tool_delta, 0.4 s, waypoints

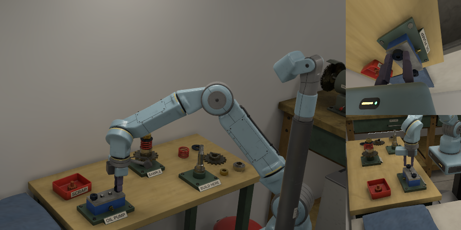R -121 945 1552, -1 100 0, 35 0 -94, 23. Base. Camera 1029, 2 40 92, 100 -6 0

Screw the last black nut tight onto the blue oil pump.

R489494501499499604477
